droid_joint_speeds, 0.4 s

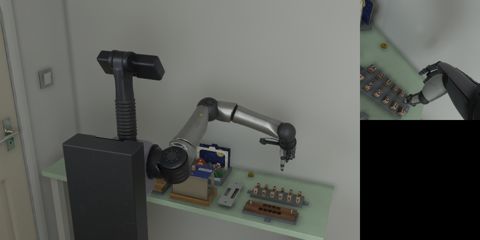R joints 116 3 -77 94 -77 74 86, 443 -488 154, 0 0 -100, 99 -12 0, 43, tips 13 0 104, 13 76 106, 5 36 63, -8 34 56. Torso joints 706. Base. Camera -1073 -602 917, 87 32 -36, 34 -94 -1

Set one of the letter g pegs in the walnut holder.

[-0.30, 0.33, 0.28, -0.32, 0.21, -0.15, -0.24, 0.80, 0.000, 0.038, 0.001, 0.000, -0.040, 0.000, 0.000, 0.000, 0.000, 0.000, 0.000, 0.000, 0.000, 0.000, 0.000, 0.000]
